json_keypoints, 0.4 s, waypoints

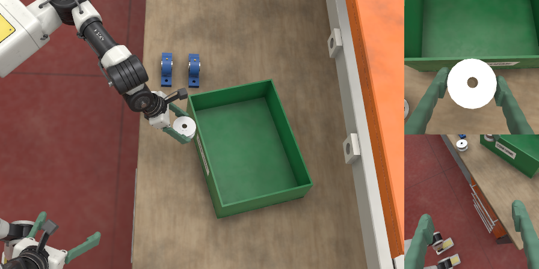R 420 -71 374, 25 64 -73, 94 -34 2, 124. L 696 307 173, 54 3 -84, 7 -100 0, 70. Camera 639 -372 1521, 8 44 -90, 100 -1 8
{"right": {"points": [389.8, -147.6, 461.7, 352.0, -46.7, 372.4, 487.3, -96.1, 375.5]}, "left": {"points": [631.0, 302.7, 273.3, 699.3, 262.0, 172.8, 692.9, 351.7, 172.4]}}

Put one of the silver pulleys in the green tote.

{"right": {"points": [390.0, -147.7, 461.5, 352.2, -46.9, 372.2, 487.4, -96.1, 375.3]}, "left": {"points": [778.6, 368.3, 277.0, 848.7, 340.4, 177.3, 841.1, 410.0, 177.1]}}
